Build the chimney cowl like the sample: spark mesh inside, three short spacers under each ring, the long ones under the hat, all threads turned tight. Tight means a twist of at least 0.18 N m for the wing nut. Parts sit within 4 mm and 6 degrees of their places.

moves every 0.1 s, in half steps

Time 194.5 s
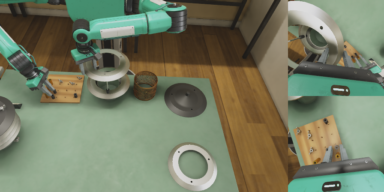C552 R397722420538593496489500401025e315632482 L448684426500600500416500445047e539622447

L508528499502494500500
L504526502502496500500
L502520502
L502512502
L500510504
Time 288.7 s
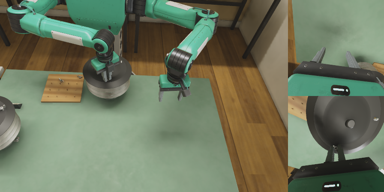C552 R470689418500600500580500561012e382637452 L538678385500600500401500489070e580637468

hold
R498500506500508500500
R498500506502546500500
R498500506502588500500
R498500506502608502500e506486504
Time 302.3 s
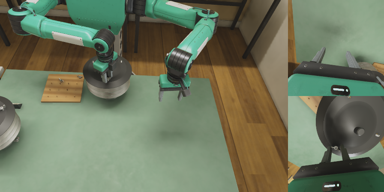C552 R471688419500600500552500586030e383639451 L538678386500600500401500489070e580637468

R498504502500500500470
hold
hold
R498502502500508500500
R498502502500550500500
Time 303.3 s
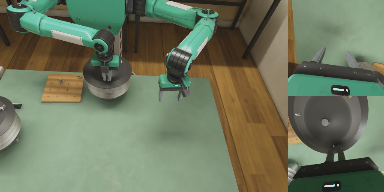C552 R470689418500600500599500489012e382636452 L538678386500600500401500489070e580637468

R500502504502618502500
R500502504502620502500
R500502504502618502500
R500502504500616500500
R500502504500618500500
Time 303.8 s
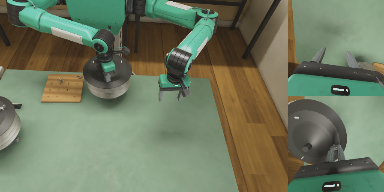C552 R470689418500600500534500406012e383630453 L538678386500600500401500489070e580638468

R500502504502618502500e510482505
R502502504502618502500
R502502504502618502500
R502502504500618500500
R500502504500618500500e513474509
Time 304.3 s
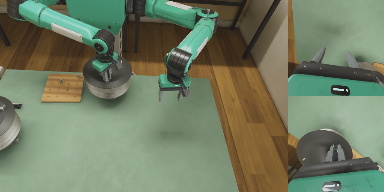C552 R470689418500600500439500421012e384624455 L538678386500600500401500489070e580638468

R500504504500620502500
R500504504502618502500
R500504504502618502500
R500504504502618502500
R500504504502618502500
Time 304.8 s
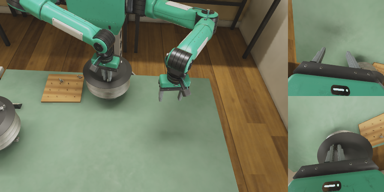C552 R470689418500600500405500531012e387616459 L538678386500600500401500489070e580638468

R500504504502618502500e523470514
R500504504502618502500
R500504504502618502500
R500504506502618502500
R500504506502610504500
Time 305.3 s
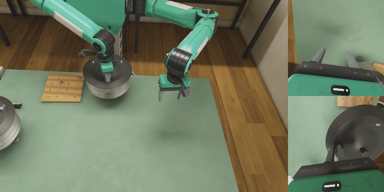C552 R470689418501600500485501599012e392607464 L538678386500600500401500489070e580637468

R500504506502568502500
R500504506500526502522
hold
R500504506502500500500
hold
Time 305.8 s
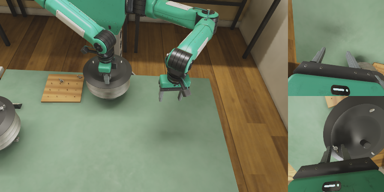C552 R471689418500600500506500600034e395605465 L539678385500600500401500489070e580637468

R498498504500492498508
R498494504500452498500
R498492506500410500500
R496494502498392498500
R496496500498388498500
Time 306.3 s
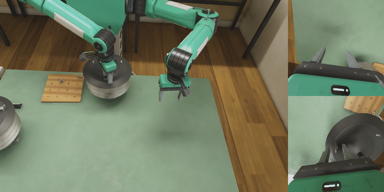C552 R471688419500600500442500582042e391609462 L538678386500600500401500489070e580637469

R498498500498388498500
R498498502498388498500
R498498504500388498500e493530486
R498498502500388498500
R498498500498388498500
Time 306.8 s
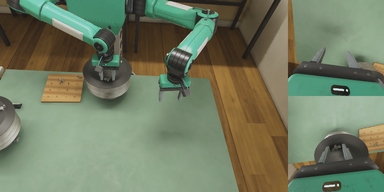C552 R471688419500600500400500499042e387617458 L538678386500600500401500489070e580638468

R498498502498388498500
R498498502498390498500
R498498502498388500500
R498500504500388500500
R498498504500388498500
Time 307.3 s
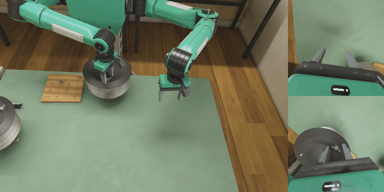C552 R471688419500600500462500408042e384625455 L538678386500600500401500489070e580638468

R498498502500388498500e499524492
R496498502498396498500
R498498502498434498500
hold
hold
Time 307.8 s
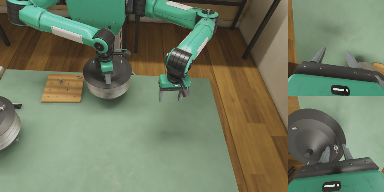C552 R471688418500600500522500402042e383629454 L538678386500600500401500489070e580638468

hold
R498498502500500500500
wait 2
R496502502500500500488
R494504502500500500460
R496502502500500500471
R496500502
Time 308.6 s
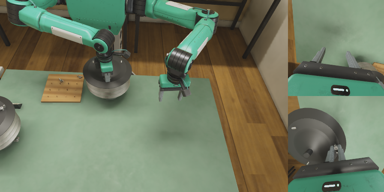C552 R470689418500600500522500402013e383630454 L538678386500600500401500489070e580637468

hold
R496500502500508500500
R498500502500544500500
R498500502500582502500
R498500502502598502500
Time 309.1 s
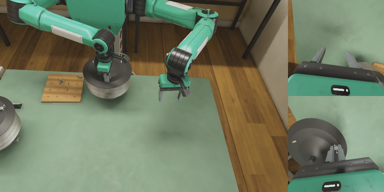C552 R470689418500600500490500401013e383628454 L538678386500600500401500489070e580637468

R498500502502602502500e509480507
R498500502500602502500
R498500502500602502500
R498500502500602500500
R498500502500604502500
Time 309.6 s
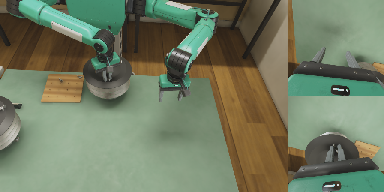C552 R470689418500600500412500452013e385622456 L538678386500600500401500489070e580638468

R496500502500602502500e515474511
R498500502500600502500
R498500504500598502500
R498500504500594502500
R496500504502584502500
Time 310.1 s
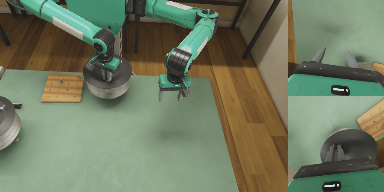C552 R470689418500600500409500542012e388615459 L538678385500600500401500489070e580638468

R496500504502574500500
R496500504500562502500
R498500504500550502500
R500500504500530500500
hold
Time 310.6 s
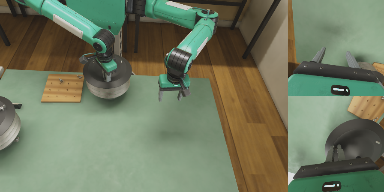C552 R470689418500600500440500580012e390611461 L538678386500600500401500489070e580638468

hold
R500500504500502500510
hold
hold
hold
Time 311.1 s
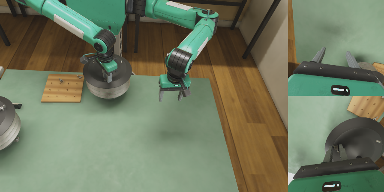C552 R470689419500600500441500581022e390611461 L539678386500600500401500489070e580638469

R496494502
R496476502
R490458505500500500521
R463456519500496500500
R430466533500492500500
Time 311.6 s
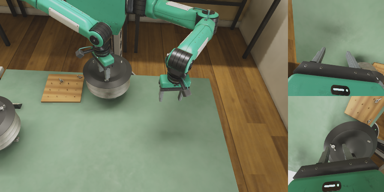C552 R465682421500600500439500580043e386607463 L539678386500600500401500489070e580638468

R407480543500488498500
R399494545500486498500e405478525
R399504547500486500500
R401510547500488502500
R405522545500488502500
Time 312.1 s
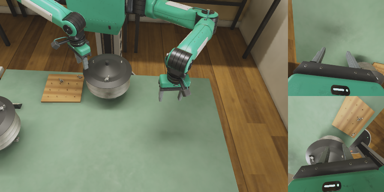C552 R438682433500600499430501572043e359601471 L539678386500600500401500489070e580638468

R407536545502486500500
R413548540502486500500
R418560538500486500500
R428572535500486500500
R434580533500488502500e454534505
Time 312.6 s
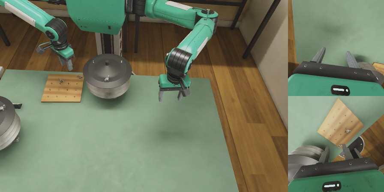C552 R416699443500600500421500562043e338607477 L538678386500600500401500489070e580638468

R438584530500488502500e460536503
R442584528500488500500e458538503
R446582526500488500500e460546501
R453576521500490500500e454566497
R471564514e469564490
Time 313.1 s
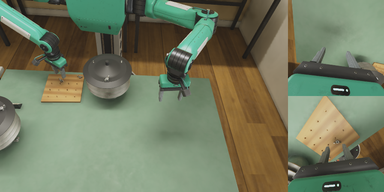C552 R401721449500600500415500553043e326620478 L538678386500600500401500489070e580638468

R488546507
R498522502
R500506502
hold
hold
hold
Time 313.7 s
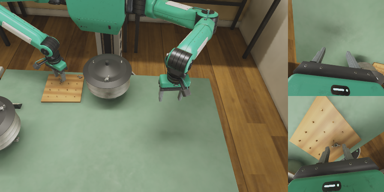C552 R401726449500600500415500553043e325625476 L538678386500600500401500489070e580638469

hold
hold
R498512502500502500500
R498526504500506500500e497532490
R500530504e489540491
R498526502e495540490
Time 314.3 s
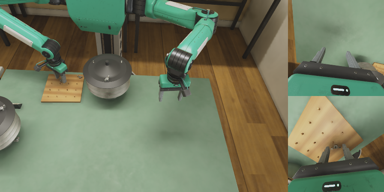C552 R401730450500600500417500555043e324630475 L539678386500600500401500489070e580638468

R498514502
hold
R500500502
R500500502498500500460
R498498502498500500460
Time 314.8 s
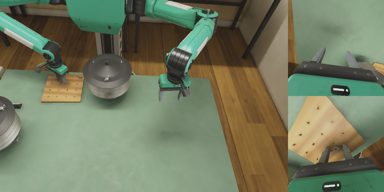C552 R401733450500600500417500556040e324632474 L538678386500600500401500489070e580638469

R498498502500500500460
hold
hold
hold
R500476500
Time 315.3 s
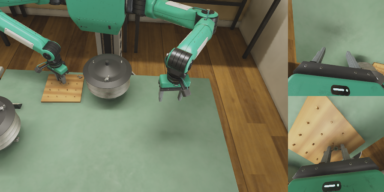C552 R401733450500600500417500556033e324632474 L538678386500600500401500489070e580638469

R500454500
R508444501
R516446503500494500500
R526452502500460500500
R534458500500422498500e521484490
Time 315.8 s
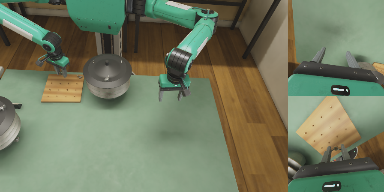C552 R406719449500600500407500537033e324626476 L538678386500600500401500489070e580638469

R544454499500406498500
R554446498498400498500
R558444500498398500500
R558444500500398500500e542490475
R560444500500396498500e542490477
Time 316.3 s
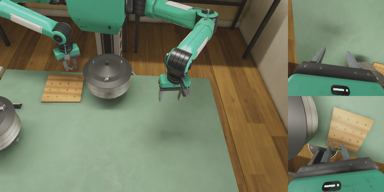C552 R421704449500600500417500445033e334622471 L538678386500600500401500489070e580638468

R560444498500398498500
R558444498498398498500
R558444498498398498500
R558444500500398500500
R558444500500396500500e551498478
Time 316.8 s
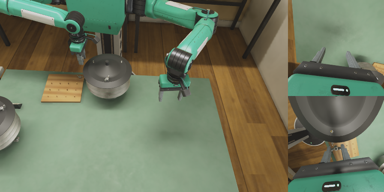C552 R436690448500600500489500401033e346621465 L538678386500600500401500489070e580638468

R558448500500396498500e549500481
R554456500500400498500e549508479
R552464498498400498500e548514477
R552472498498402498500e552520476
R564478500500402500500e566520475
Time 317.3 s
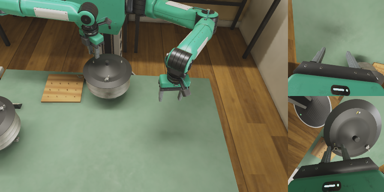C552 R452679447500600500576500435033e359623459 L538678386500600500401500489070e580637468

R578484499500402500500e581520476
R584494498498400498500e585524478
R582502498498398498500e583526482
R580508498498398498500
R576512499500400498500
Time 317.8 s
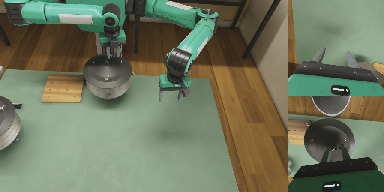C552 R478679446500600500594500534033e382629454 L538678386500600500401500489070e580638468

R568510499500410498500
R554510500498424498500
R536516501498450498500
R518522503498476498500
R504514502
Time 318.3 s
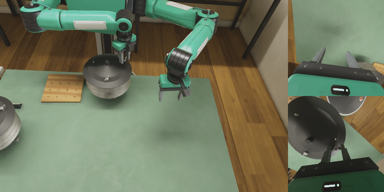C552 R489684446500600500566500575033e395636453 L538678386500600500401500489070e580638468

R498504502
hold
hold
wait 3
R491502511
R481506519
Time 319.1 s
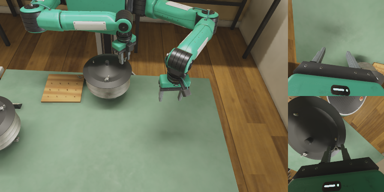C552 R488684446500600499567500575033e394636453 L539678386500600500401500489070e580638468

R479506521
R483506519
R491508513
R496508506
R498508502
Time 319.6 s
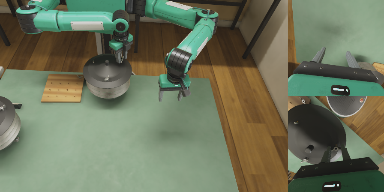C552 R485687450500600500567500575033e391637452 L538678386500600500401500489070e580638468

R498508502
R498510502
R498510502
hold
hold
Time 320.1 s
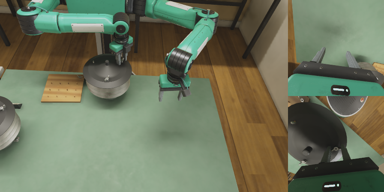C552 R485690450500600499567500575033e391638452 L539678386500600500401500489070e580638468

hold
R498500502502548500500
R498500502502598500500
R498500502500614502500e502476506
R498500504500616502500
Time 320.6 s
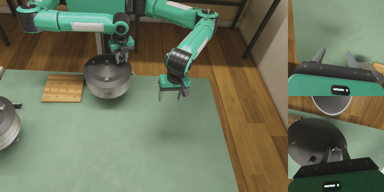C552 R485689450500600499596501527032e391635453 L538678386500600500401500489070e580638468

R500500504502618500500
R500500504502616498500
R500500504502614498500
R500500504502614500500e505474508
R502500504502616500500
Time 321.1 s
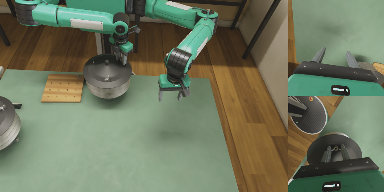C552 R485690450500600500575500434033e391628454 L538678386500600500401500489070e580638468

R502500504500616500500
R502500504500614502500
R502500504502614502500
R502500504502616500500
R500500504502614500500e509468513
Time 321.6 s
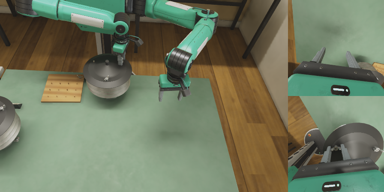C552 R485690450500600499464499407033e393620458 L538678386500600500401500489070e580638468

R500502504502614500500
R500502504502616500500
R500502504502616500500
R498502504500614500500
R498502504500614500500e518460525
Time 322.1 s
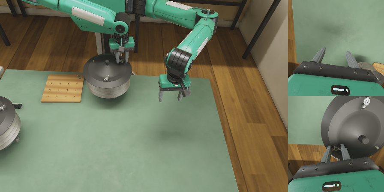C552 R485689450500600499401500489032e396609463 L538678386500600500401500489070e580638468

R498502504502614500500
R498502504502616502500
R498502504502616502500
R498504504500616502500
R496504504500606502500
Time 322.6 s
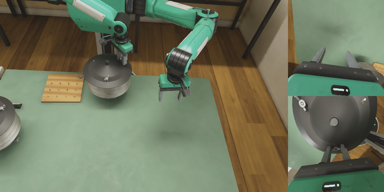C552 R485689450501600499445501583033e401597472 L538678386500600500401500489070e580637468

R496504506502566502500
R496504506502524502510
hold
hold
hold
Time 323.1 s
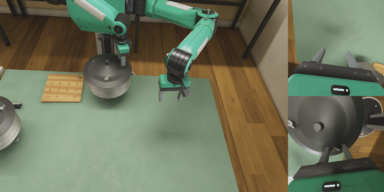C552 R485690450500600500472500596043e404595474 L538678385500600500401500489070e580637468

R498496502500492500500
R498490502500452500500
R498484502500410498500
R498490500498392498500
R498496500498390498500
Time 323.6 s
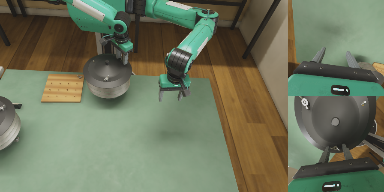C552 R485688450500600500432500573043e399600469 L538678386500600500401500489070e580637468

R498498502500390500500
R498498502500392500500
R498498502498390498500e486540475
R496498502498390498500
R498500504500390498500
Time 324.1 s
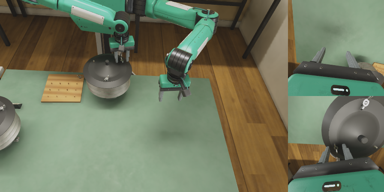C552 R485688450500600500405500467043e395611462 L538678386500600500401500489070e580637468

R498500502500390498500
R498498500498390498500
R498498502498390498500e497532486
R498498504498390500500
R498498502500390500500
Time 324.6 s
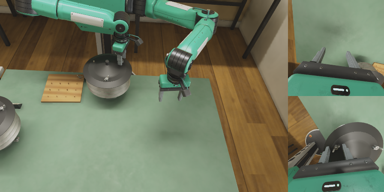C552 R485688450500600500482500402043e392621457 L538678386500600500401500489070e580638468

R498498502500390500500
R498500502500388498500
R498500502500388498500
R496498502498392498500
R498498502498392498500e502520494
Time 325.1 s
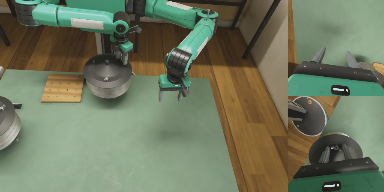C552 R485688450500600500576500435043e391630454 L538678385500600500401500489070e580638468

R498498502498388500500
R498498502500388500500
R498498502500390500500
R498500502500390498500
R498498502498398498500
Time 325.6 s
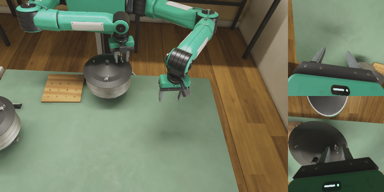C552 R485688450500600500594500535043e391636452 L538678386500600500401500489070e580638468

R498498502498436500500
R498498504500478500500
R498498504500496500500
R498498502
R498498502500502500488
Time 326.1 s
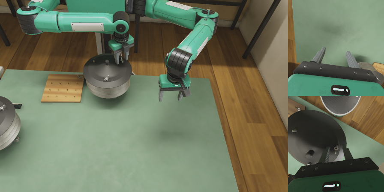C552 R485688450500600500580500560043e391638452 L538678386500600500401500489070e580638468

R500502502
R502504502500500500460
R500504502500500500470
hold
hold
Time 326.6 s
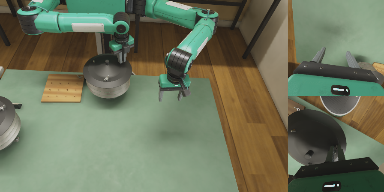C552 R485689450500600500580500560012e392638452 L538678386500600500401500489070e580637468

R500500502500508500500
R500500502500546500500
R500500502500588500500
R500500502500608500500e498480504
R500500502500612500500
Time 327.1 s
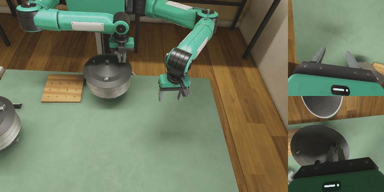C552 R485689450500600500600500499012e392635452 L538678386500600500401500489070e580637468

R500500502500612502500
R500500504500614502500
R500500504500614500500e503474508
R500500504500612500500
R500500504500612500500
